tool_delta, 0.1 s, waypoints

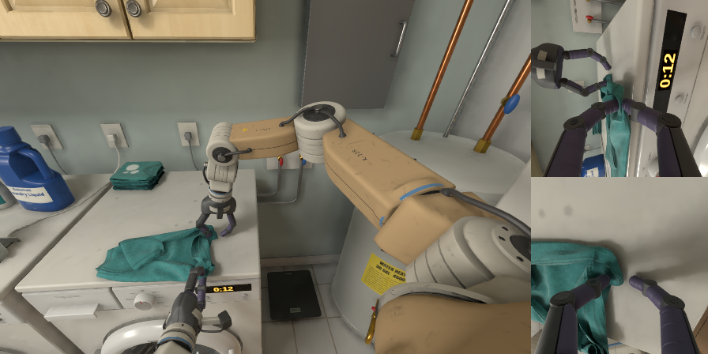R -148 478 454, -20 98 4, 95 18 25, 25, tips 0 -21 146, 0 21 147. L -153 475 311, -3 30 95, 9 95 -30, 0, tips 0 10 144, 0 -6 143. Base. Head -45 31. Camera 499, 0 53 85, 100 0 0

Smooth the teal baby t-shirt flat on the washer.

R501496501500500500489t500505499i500493499 L500500500500500500499t500485493i500519490 B500500500 E501500
